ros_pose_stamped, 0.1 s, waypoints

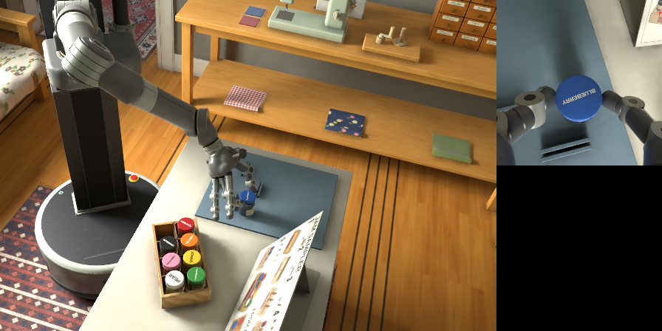R 572 400 867, 53 42 -73, 62 -79 -1, 48, tips 0 -37 176, 30 121 160, 0 34 178, -30 125 157. Base. Camera 1603 -92 2087, -65 31 -69, 35 93 8
pose: {position: {x: 0.5718, y: 0.4000, z: 0.8674}, orientation: {x: -0.881, y: -0.302, z: -0.344, w: 0.122}}
gripper: {position: 0.0479}
thumb: {thumb_x: 0.0000, thumb_y: -0.0370, thumb_z: 0.1761}
index: {index_x: 0.0303, index_y: 0.1212, index_z: 0.1601}
middle: {middle_x: 0.0000, middle_y: 0.0342, middle_z: 0.1783}
ring: {ring_x: -0.0303, ring_y: 0.1245, ring_z: 0.1568}
base: {forward: 0.0000, left: 0.0000, turn_left: 0.000}

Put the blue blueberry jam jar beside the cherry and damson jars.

pose: {position: {x: 0.5718, y: 0.3998, z: 0.8683}, orientation: {x: -0.879, y: -0.303, z: -0.350, w: 0.118}}
gripper: {position: 0.0317}
thumb: {thumb_x: 0.0000, thumb_y: -0.0338, thumb_z: 0.1752}
index: {index_x: 0.0303, index_y: 0.1251, index_z: 0.1564}
middle: {middle_x: 0.0000, middle_y: 0.0274, middle_z: 0.1773}
ring: {ring_x: -0.0303, ring_y: 0.1238, ring_z: 0.1576}
